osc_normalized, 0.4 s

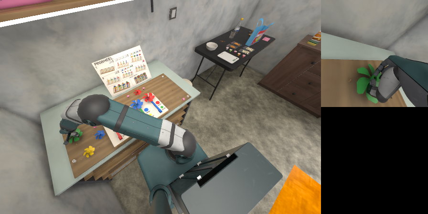R 499 530 33, 0 0 -100, 66 75 0, 3, tips 18 33 105, 18 59 107, 6 44 70. Base. Camera 1 138 752, 48 -27 -84, -49 -87 0

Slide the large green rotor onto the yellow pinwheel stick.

[-0.001, -0.001, 0.025, 0.000, 0.000, 0.000, 0.99, -0.006, -0.013, 0.010, -0.006, 0.013, 0.006, 0.000, 0.000, -0.017, 0.000, 0.000, 0.000]
